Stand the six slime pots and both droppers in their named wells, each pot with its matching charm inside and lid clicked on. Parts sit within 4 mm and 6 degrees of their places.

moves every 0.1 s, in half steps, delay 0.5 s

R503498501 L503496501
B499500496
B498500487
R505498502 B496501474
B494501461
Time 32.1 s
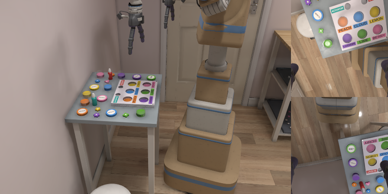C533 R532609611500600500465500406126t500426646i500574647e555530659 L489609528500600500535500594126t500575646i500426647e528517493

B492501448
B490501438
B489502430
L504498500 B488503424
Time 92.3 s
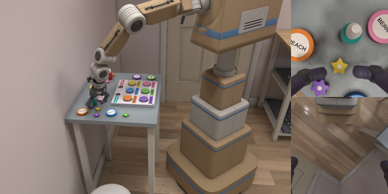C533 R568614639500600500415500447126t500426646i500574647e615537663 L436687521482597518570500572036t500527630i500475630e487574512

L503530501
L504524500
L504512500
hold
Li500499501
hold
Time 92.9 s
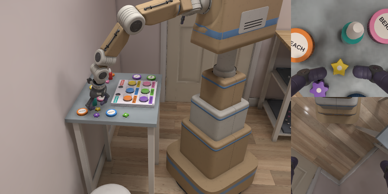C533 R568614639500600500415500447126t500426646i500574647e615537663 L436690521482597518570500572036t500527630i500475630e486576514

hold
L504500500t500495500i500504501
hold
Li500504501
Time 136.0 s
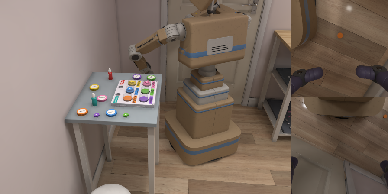C533 R585727760501600498406500466126t500426646i500574647e632632769 L504798696500600500406500466045t500531630i500470631e480682673

R502542499500500500500e497556510 L502542499e500550496
R503538497e497552510 L502538499e499546496
R501538497e497552508 L501538497e499546496
R502538499e497552510 L500536500e499546496
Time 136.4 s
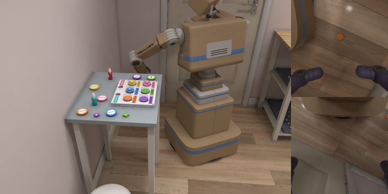C533 R585737760501600497406500466126t500426646i500574647e632645771 L504807695500600500406500466045t500531630i500470631e480692671

R502542499e497556510 L501540497e499548496
R502542499e497556510 L500540500500500500500e499548498
R502540499500500500500e497554510 L502540499e499548498
R502538499e497552510 L502536499e499546498
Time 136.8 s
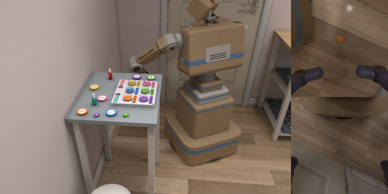C533 R585746759501600497406500466126t500426646i500574647e632657773 L504817695500600499406500466045t500531630i500470631e480702669

R502538499e497552510 L501538497e499546496
R502540499e497554508 L500540500e499546498
R501538497e497554508 L500538500e499546498
R502538499e497552508 L502536499e497546499
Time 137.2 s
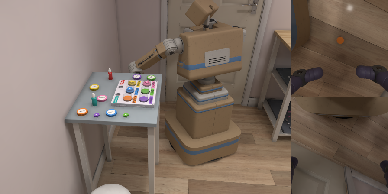C533 R585755760501600497406500466126t500426646i500574647e632668775 L504826695500600499406500466045t500531630i500470631e479712668

R502538499e496550510 L500538500e497546499
R502540499e496552510 L499540498e499548498
R502544499e495552509 L500542500e501550497
R501542497e495548509 L502540499e501548497
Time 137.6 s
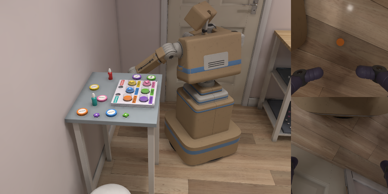C533 R585764760501600497406500466126t500426646i500574647e632679778 L504834695500600499406500466045t500531630i500470631e479721668

R501536497e495542509 L501536502e499546498
R502536499e496542510 L500538500e499546498
R502538499e496542510 L500538500e499546498
R500538500e494542511 L500538500e499548496
